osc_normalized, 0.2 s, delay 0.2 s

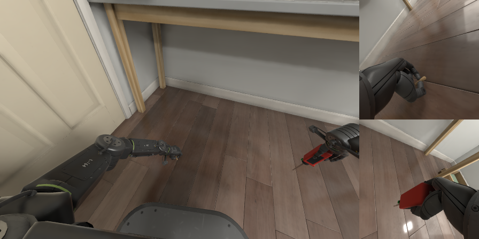R 473 -559 276, -8 7 -99, 42 -90 -10, 39, tips 13 22 103, 22 73 106, 3 72 108, -10 54 102, -23 58 92. L 516 78 18, 0 0 -100, -51 86 0, 0, tips 15 -30 90, 16 -46 91, 5 -37 55, -8 -33 50, -18 -33 45. Base. Camera 132 8 801, 68 8 -73, 12 -99 0

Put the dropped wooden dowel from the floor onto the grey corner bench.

[0.000, 0.000, 0.000, 0.000, 0.000, 0.000, 0.43, 0.000, 0.000, 0.000, 0.000, 0.000, 0.000, 0.000, 0.000, 0.000, 0.000, 0.000, 0.000, 0.000, 0.000, 0.000, -0.002, 0.001, 0.006, 0.000, 0.000, 0.000, 1.00, 0.000, 0.000, 0.000, 0.000, 0.000, 0.000, 0.000, 0.000, 0.000, 0.000, 0.000, 0.000, 0.000, 0.000, 0.000, 0.000, 0.000, 0.000]
